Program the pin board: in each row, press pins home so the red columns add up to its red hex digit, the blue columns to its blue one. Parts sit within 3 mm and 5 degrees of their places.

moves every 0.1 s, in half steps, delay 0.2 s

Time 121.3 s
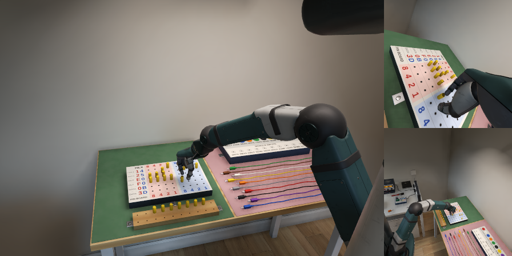C526 R499652457500600500436500577010t515529625i515566625m506543571e570559377

R503540497m500501502
R503542497i500499501
R506542497
R506542495493500495500
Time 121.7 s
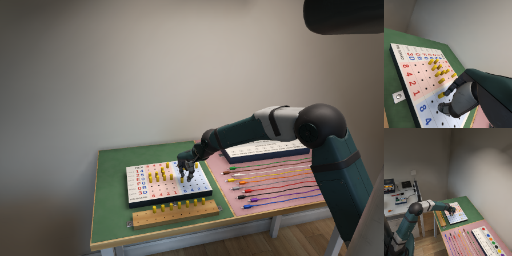C526 R499654457498600502436497577010t515529625i515564624m506543574e570559378

R506542495i500501502
Ri500502502
R506540495
R506522495
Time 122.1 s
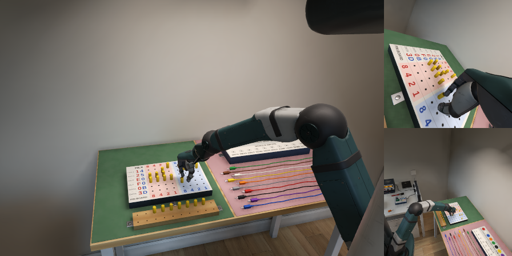C526 R499654457497600503437496577010t515529625i515563625m506544574e570559377

R503500494i500503501
R496486490495498494500
R486476478497494497500
R474476462499492499500i500499499
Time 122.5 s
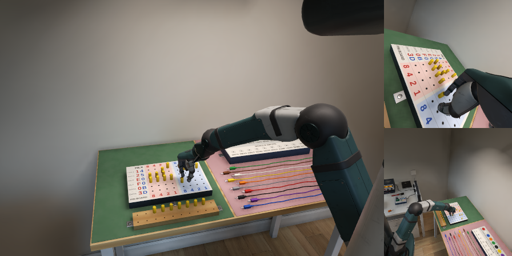C526 R499653456500600500436500577011t515529625i515566626m506544574e570559376

R461486449500488500500
R451494434500484500500
R443498422500482500500
R440500419500482500500
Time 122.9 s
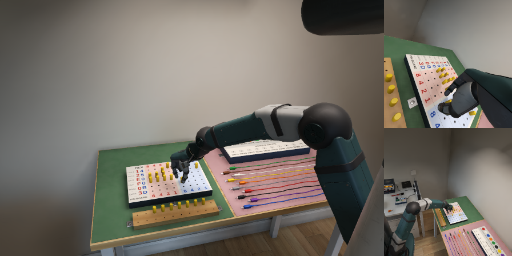C526 R491649445500600500429500571010t515529625i515565625m506544575e569557371

R442502421500482500500
R447508429499484501500
R455516438499488501500
R467530454500490500500
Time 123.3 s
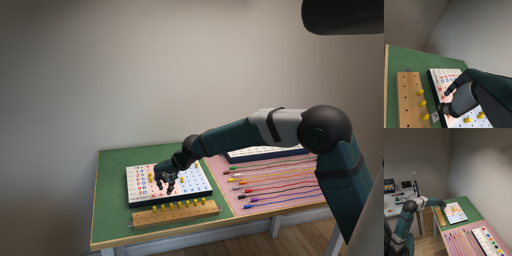C526 R479650429500600501421500561010t515529625i515565625m506544575e566556367

R479540471500494500500
R488536484
R495526494
R499516499500500500500
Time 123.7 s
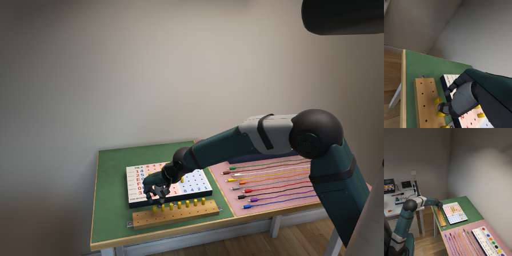C526 R474657423500600500418500557010t515529625i515565625m506544575e563558366

R500508500
R500502500
hold
hold
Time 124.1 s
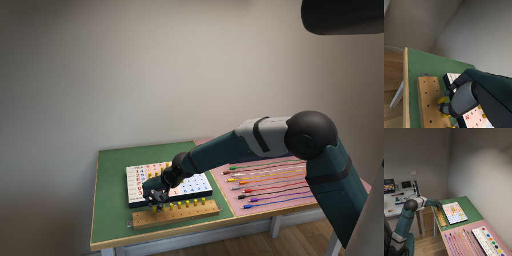C526 R474660422500600500418500557010t515529625i515565625m506544575e561559367

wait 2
R503502500t500505500i500496500
R503504500
R503504500t500505500i500495500
Rt500505500i500495500
R500500500t500505500i500495500
R500496500t500503500i500498500
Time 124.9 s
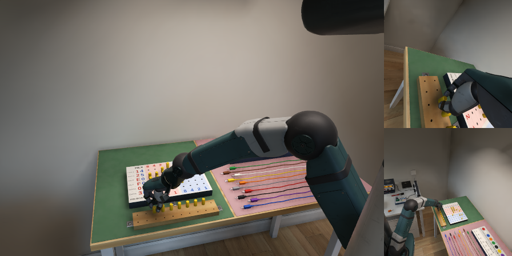C526 R474660422500600500418500557003t515534625i516560625m506544575e561559367

R500490500t501505498i501495498m500500499
R500482500t501510496i502489496m500500497
R501470499t502514494i503485494
R503460500m500500497
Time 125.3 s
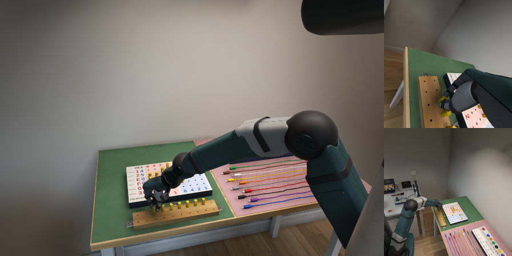C526 R474659422500600500418500557001t515535625i516559626m506544574e561559367

R508458509500502500500m500500497
R516460521500506500500t501512497i501488496m500500497
R531468537500508500500t501507498i500493498m500500497
R543478550500512500500t501506499i500494499m500500497
